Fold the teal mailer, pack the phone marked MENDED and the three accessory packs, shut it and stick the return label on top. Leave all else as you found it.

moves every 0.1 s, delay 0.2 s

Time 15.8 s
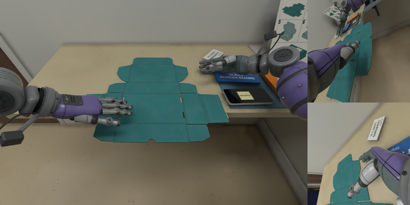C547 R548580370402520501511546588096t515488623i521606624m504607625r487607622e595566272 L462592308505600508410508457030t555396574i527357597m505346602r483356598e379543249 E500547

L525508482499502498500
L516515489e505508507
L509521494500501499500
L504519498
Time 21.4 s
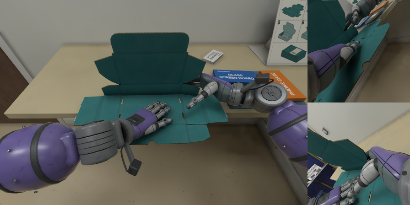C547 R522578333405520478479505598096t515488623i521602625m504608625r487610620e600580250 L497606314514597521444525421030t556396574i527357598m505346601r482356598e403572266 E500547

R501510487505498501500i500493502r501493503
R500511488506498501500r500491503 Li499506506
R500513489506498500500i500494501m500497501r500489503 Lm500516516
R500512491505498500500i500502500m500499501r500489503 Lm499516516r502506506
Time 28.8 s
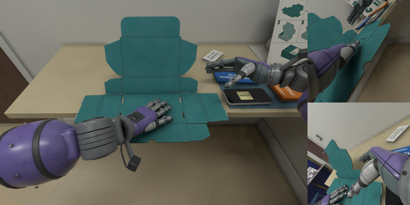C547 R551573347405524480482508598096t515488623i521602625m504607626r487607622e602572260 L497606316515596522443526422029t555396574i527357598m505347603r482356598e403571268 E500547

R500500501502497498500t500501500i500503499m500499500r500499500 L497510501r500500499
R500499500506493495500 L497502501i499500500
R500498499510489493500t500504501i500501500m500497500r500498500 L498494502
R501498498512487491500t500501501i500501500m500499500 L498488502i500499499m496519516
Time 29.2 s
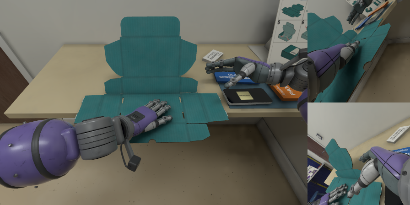C547 R551573347406526478479506598096t515489623i521603625m504606626r487606622e602571260 L497605316514597521443525422029t555396574i527358598m505348603r482356598e403571268 E500547

R500497497512487491500m500499500 L498485500m495515512
R500497496512488491500r500499500 L498482499m496511508
R500497496511488491500t500501500i500499500m500498500r500498500 L499485500m498505503
R501497496511488491500 L500492500m502491493
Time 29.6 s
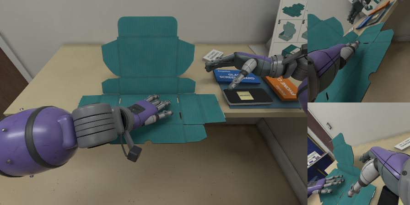C547 R551572345415542468462494592096t515490624i521603625m504604626r487605622e600568265 L496599315511598516443520420022t555396574i526357597m502362616r482356597e404568271 E500547

R500497496512487492500t500503501i500501500m500501500 Lm503484487
R499497496512487492500t500501500i500503499m500499499 Lm503485487
R499497496512487491500t500503501i500504499m500500499r500499500 Lm502492492
R500497496511488491500t500506501i500501500m500498500 Lm501496495
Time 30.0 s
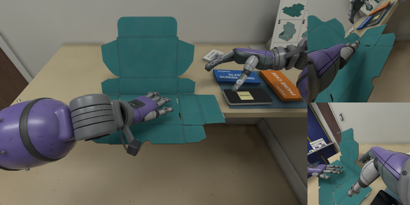C547 R552571343429559462443484581095t515492624i521600626m504604625r487603622e598564271 L496596315510598514443517419027t556396574i526357597m503351607r482356597e404566273 E500547

R500497495511488492500t500501500i500502499m500498500e500488507 L495497495500502500500
R500497495512488492500t500502501m500498501r500499500 L487493487499506501500
R500497495512487491500t500506501i500497501m500496501r500498500 L480490480499510501500
R499497495512488491500t499500500i500499500m500499500 L476491476499513500500e467476478
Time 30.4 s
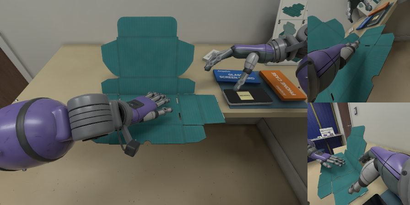C547 R552571341444573462428479566091t515495625i521602625m504601625r487602622e597559274 L494595313510599513440517421029t555396574i526357597m504347602r482356597e401564271 E500547

R498497495512488491500t500504501i500496501m500498500r500498500 L473495475500515500500
R499497494512487492500t500496499i500501500 L472500474500518499500
R498497495511487492500t500499499i500502499m500498500r500498500 L472504474500519499500
R497498495511487491500i500504498 L470505475500519499500
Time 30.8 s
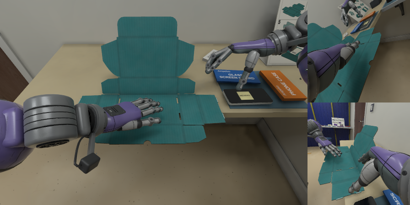C547 R553570339460585467415479549084t515498626i521596627m504599626r487600622e597556276 L484593303512599511425517436029t555396574i526357597m504347602r482356597e388554260 E500547

R496498495512488491500t500501500m500498500r500498500 L471505476500519498500
R496499494512488491500t500501500 L471505475500519498500
R496499494511488492500t500502500m500498500r500497500 L472504476500518498500
R495499494511487492500t500502500i500506498m500499500 L472505477500518499500
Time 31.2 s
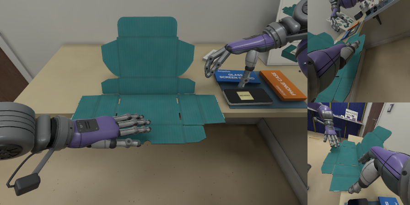C547 R552569338475593475407483532084t515497625i520595627m504597625r488598622e596555277 L473594294517598509412519455029t555396574i526357597m504347602r482356597e379546248 E500547

R492499494512487492500t500511501i500501500m500497500 L478504483500514499500
R490499495512488491500t500502500i501504499r500498500 L489502491
R485501495511489492500t500501499i501498498m500495500r500496500 L497501497
R478503496510490493500t500499499i500496498 L500501500499501500500
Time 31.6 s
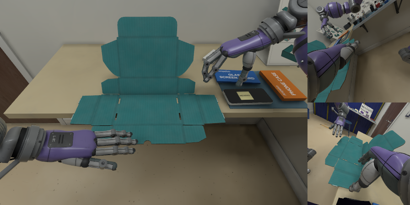C547 R550569335491599490401493510076t515504625i521596627m504594625r488595622e596554278 L464596285520598506405521476029t555396574i526357597m504347602r482356597e374537235 E500547

R470505498507492495500t500502500i500494499m500495500r500496500
R466505500t500503500i500502500m500499500r500496500
R463506501501498499500t500513500i500497501m500496500r500496500
R463506502t500500499i500499500m500498500r500499500
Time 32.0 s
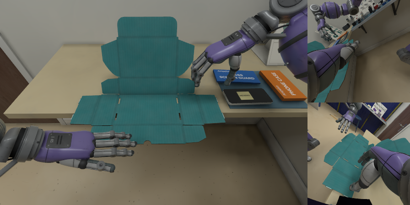C547 R539571335500600500400500498071t515504625i521592626m504589625r488590622e592555281 L464596285520598505405521476029t555396574i526357597m504347602r482356597e374537235 E500547

R462507502t500503500i500492499m500495500r500496500
R461507503t500501500i500492499m500495500r500495500e480502511
R462506503t500505500i500490500m500495500
R462506502i500495500m500495500r500495500
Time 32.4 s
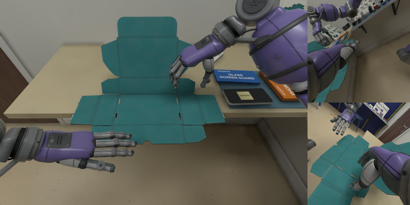C547 R525573336500600500400500498063t515509624i521587626m504585626r488586622e586557284 L464596285520598505405521476029t555396574i526357597m504347602r482356597e374537235 E500547

R464508502t500504500i500495500m500495500r500495500
R468510502t499500500i500499500m500499500r500495500
R477515501t500509499i500494499m500498499
R487523500t500501500i500498500m500499500
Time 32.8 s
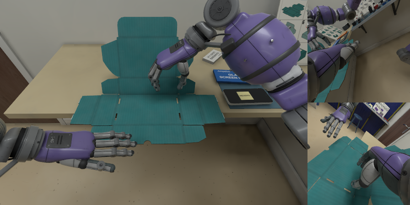C547 R510576337500600500400500498051t515514624i521579625m504579626r488580622e577557289 L464596285520598505405521476029t555396574i526357597m504347602r482356597e374537235 E500547

R495522500t501505500i500497500m500497500
R499512500t500498500i500502500m500499500
Rt500499500i500501500
hold
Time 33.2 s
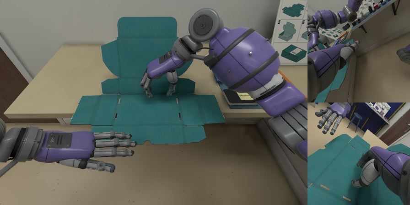C547 R504584337500600500400500498044t515518624i521576625m504577625r488578622e573562289 L464596285520598505405521476029t555396574i526357597m504347602r482356597e374537235 E500547

hold
hold
hold
R501498499
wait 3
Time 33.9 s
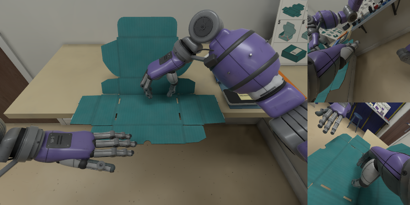C547 R505584337500600500400500498046t515517624i521577625m504577625r488578622e573562288 L464596285520598505405521476029t555396574i526357597m504347602r482356597e374537235 E500547

R496509499500501500500 L499511493501501499500
R492518498 L499523487501503499500
R491522497500501500500 L502532488500502499500
R494519499500501500500 L507533495500500499500
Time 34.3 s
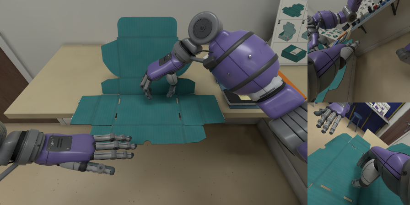C547 R504586336500600500400500499046t515517624i521577625m504577625r488578622e573562288 L463599283521598505405522477029t555396574i526357597m504347602r482356597e374537234 E500547

R498517500 L510527501
R500514500 L510519506500498500500
R501512499 L512509513500497500500
L514503520500496500500
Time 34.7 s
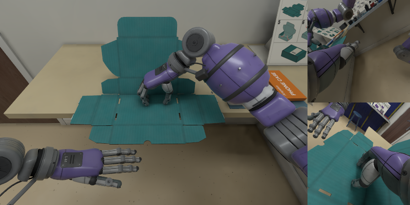C547 R502593336500600500400500500046t515516624i521577625m504577625r488578622e572566287 L467612283522597505405523477029t555396574i526357597m504347602r482356597e376544238 E500547

R501512500 L513498520500496500500
Ri501501501 L511493515501496500500r499499499
Ri501502501 L508483510501496499500r496499499e501496506
Rt501501501m499501501 L506474507500495499500
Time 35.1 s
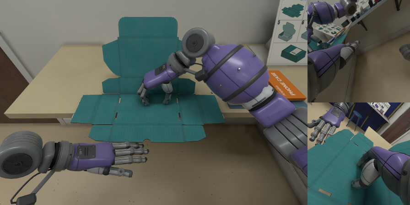C547 R501593337500600501400500500046t515515624i520576625m504577625r488578622e572566287 L471612288522597506406522473029t555396574i526357597m504347602r486357598e378549243 E500547

Rt501502501i502503501 L504468509499494501500r495498499
L503467511498493504500r495498498
L504469514496491507500
L505473517495488510500
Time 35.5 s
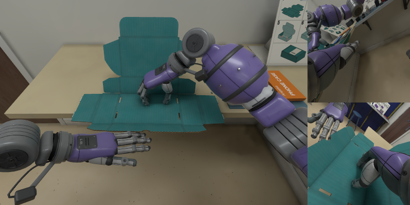C547 R501593337500600501400500500047t514516624i521577626m504578625r488578622e572566287 L474603291520598508408522467029t555396574i526357597m504347602r484356599e378547245 E500547

Ri501503500m501500500 L506479519494487512500r496496495
Rt502502500 L506485519494486512500r493494492
L507491518493485511500r492493491
Ri501503500 L507496517493485511500r491493491
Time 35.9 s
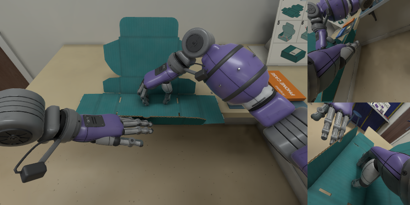C547 R501593337500600501400500500047t514516625i521577625m504578625r488578622e572566287 L475593296505600502412506453029t555396574i526357597m504347602r487360604e382547254 E500547

L508501516493486511500r491493490
L508505514493486510500r490494491e525501532
Rt503502500 L505505509495490507500r490496492
L501506507496495504500r490500497
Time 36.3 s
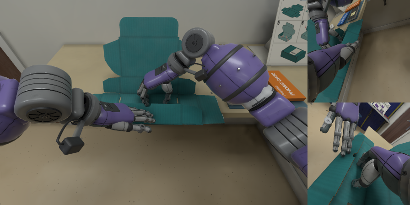C547 R502593337500600501400500500047t513516624i521578625m504577625r488578622e572566287 L479592302490599492424487437029t555396574i526357597m505347602r487356599e393549271 E500547

Ri501502501 Lm498500501r489497492
Rt506503500 Lr488497492
Rm499500500 Lr488498494
Rt507503501 Lm498499499r487498495
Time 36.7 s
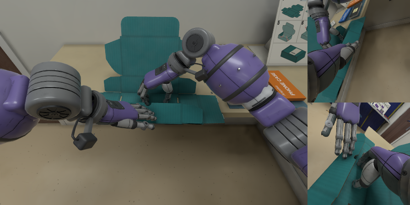C547 R502593337500600501400500500047t512515624i521578625m504577625r488578622e572566287 L480592302490599492425487435030t555396574i526357597m506346602r487356596e394549272 E500547

Rm499501500 L498504504m497500500r487499497
Rt507503500 L496499499497500502500m497501501r486499498
Rm501500500 L494495494499502499500m497502501r486499499
Rt507503500i500501500 L491496492502506495500m499500499r489500500
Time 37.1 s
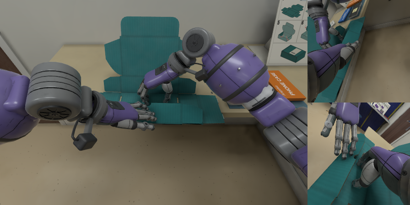C547 R502593337500600501400500500047t513516625i522578626m503578625r488578622e571566287 L479591301489599493424487436030t555396574i526357597m504346602r482354591e393549271 E500547

Rt507503500 L490501491504510492500m501500499r492501502
L489506491505512491500r495501502
Rt508504500 L490509491505512490500r498501502
Ri499501500 L489508490505511491500r501502503
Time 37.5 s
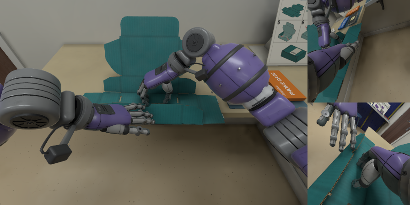C547 R502593337500600501400500499047t514515624i522578625m504577625r488578622e571566287 L476591298499600500416499446029t555396574i526357597m504347602r470352591e386547261 E500547

L486504489504509492500r503502504
Rm499500500 L479496489502506495500r504502504
Rt509504501i499500501 L472488491500504498500r504502504
L463482499499503500500r508501503
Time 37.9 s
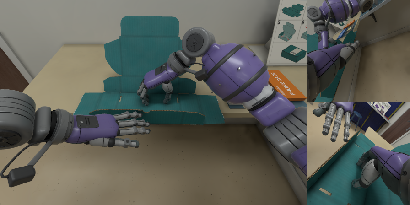C547 R502593337500600501400500499047t514515624i522578625m504577625r488578622e571566287 L472592294510599505410511457029t555396574i526357597m504347602r472354595e380545250 E500547

Ri499500501 L457481508499503501500r508500501
Rt509505500 L454481515499504501500
Rm501500500 L452481518499504501500
L456485524499504501500
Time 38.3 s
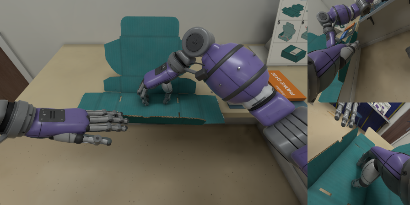C547 R501592337500600501400500499047t515516625i521577626m503577625r488578622e571566287 L454584295510599505408511462029t555396574i526357597m504347602r482355598e374534235 E500547

L459492531499504501500
L464499539499504501500
L469505543499503502500
Rt507504499 L472508547499503502500e509514534
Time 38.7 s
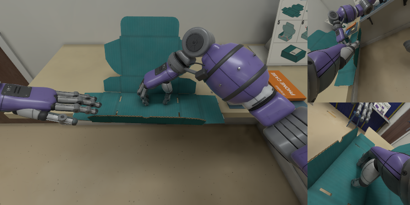C547 R501592337500600501400500499046t516516625i521578626m504577625r488578622e571566287 L437580307510599503406511468029t555396574i526357597m504347602r482355597e374534236 E500547

Ri499500499 L473509547500503502500e512512537
L473508547500503502500
Rt503502500 L472508546500503502500
L474508544500503502500
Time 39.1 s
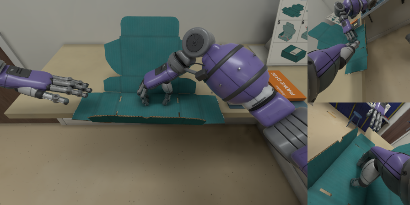C547 R501593336499600501400499499045t518518624i521578625m504577625r488578622e571566287 L427582323509600502405509471029t555396574i526357597m504347602r482355597e377538247 E500547

Rt502502501 L478508538500503502500
Ri500500501m499501501 L487505523
Rt501501501 L495502510500500502500
Rt500501501
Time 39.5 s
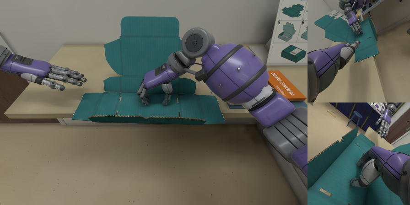C547 R501593336500600500400500499045t518518624i521578625m504577625r488578622e571566287 L417585340508600502403508476029t555396574i526357597m504347602r482355597e387543264 E500547

hold
Rt499500500
Rm500501500
Rt498499500 L500502502
Ri501501500
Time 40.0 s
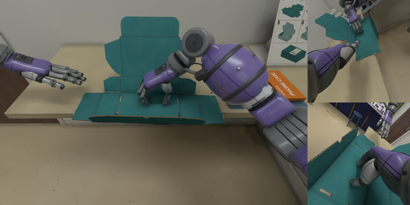C547 R501593336500600500400500500045t518518625i520577625m504577625r488578622e571566287 L417585340507600502403507475029t555396574i526357597m504347602r482355597e387542265 E500547

Rt497499500 L500502502
hold
Rt496499500
Rt495499500m501501501
R501509499499500500500t495496500i501504501m501503501r500502500
R502504499499501500500t494496500m501504501
R501498499500502500500t494493500i501507500m500507500r500504500
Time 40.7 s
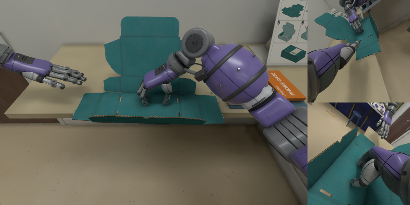C547 R501593336500600500400500500045t518517624i521577625m504577625r488578622e571566287 L417586341507600502403507475029t555396574i526357597m504347602r482355597e387543265 E500547

R501493500500503500500t496493500i501507500
R500490500t501497500
Rt503500500i500499500m500499500
Rt503502500
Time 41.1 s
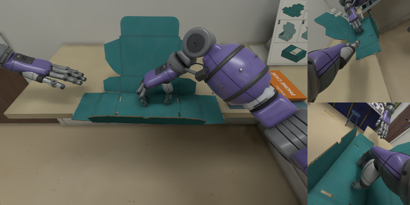C547 R502591336500600500400500504059t512510624i522584626m504584625r488582622e572566287 L417586340507600502403507475029t555396574i526357597m504347602r482355597e387543265 E500547

Ri499498500m500498500
hold
B500501500
R502500500 B500504498
R503500501 B500507496
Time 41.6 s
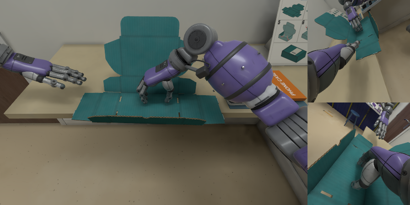C547 R502590336500600500400500504056t514512624i521582626m504582625r488582622e572565287 L417586340507600502403507475029t555396574i526357597m504347602r482355597e387543265 E500547

R505500501500499500500 B500510495
R505500501500498500500 B499512494
R506500501 B499514493
R505500501500499500500 B499513493
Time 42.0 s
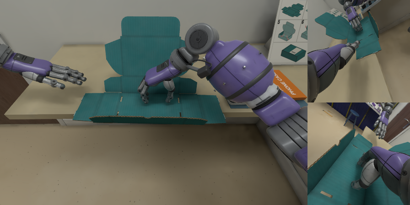C547 R503590336499600500400499503056t514512624i521582626m504582625r488582622e573565287 L417586340507600502403507475029t555396574i526357597m504347602r482355597e387543265 E500547

R505501501500499500500 B500512494
R504501501 B500509495
R503500500500499500500 L500500500 B500506497
hold
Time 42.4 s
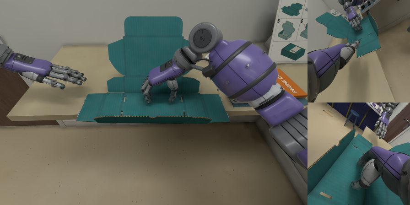C547 R505590336499600500400499501056t514512624i521582626m504582625r488582622e574565286 L417586340507600502403507475029t555396574i526357597m504347602r482355597e387543265 E500547

R501500500
hold
hold
hold
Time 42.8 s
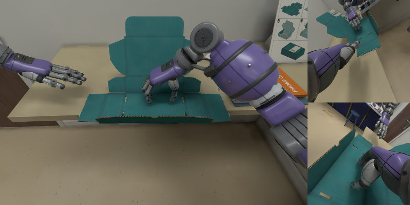C547 R506590336499600500400499500056t514512624i521582626m504582625r488582622e574565286 L416586340507600502403507475029t555396574i526357597m504347602r482355597e387543265 E500547

R500506500 L506505513500501500500
R500512500 L511511528500502500500
R500515500 L516516538500503500500
R500514500 L517517538
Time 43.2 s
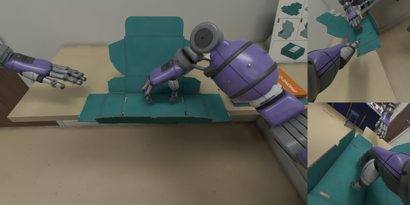C547 R506591337500600500400500500056t514512624i521582626m504582625r488582622e574566286 L418587344507600502403507476029t555396574i526357597m504347602r482355597e392544270 E500547

R500513500500500499500 L520516529
L522516517
L528518506500500500500
L532519499501499499500
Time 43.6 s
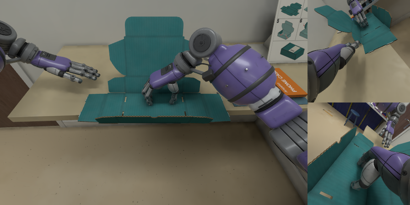C547 R506593337499600501400499500056t515510624i521581625m504581625r488582622e574566286 L425593357507600501403507478029t555396574i526357597m504347602r482355597e405546283 E500547

Rt500502500i500501500 L530517496501498499500e493511492
L523513495
Rt500503501 L514506493500501499500
Rm499501501 L505499488500503500500
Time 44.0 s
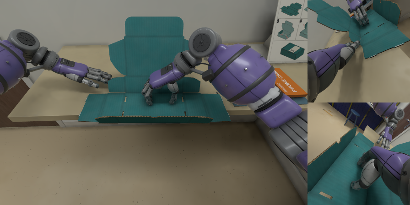C547 R506593337499600501400499500056t515510624i521581625m504581625r488582622e574566286 L437600356508600502403508477029t555396574i526357597m504347602r482355597e404550281 E500547

L499490482500506500500
Rt500504501 L498487476499508501500
Ri500501501m499502501 L508485476499512501500i501500500
Rt500504500 L520486479499514502500
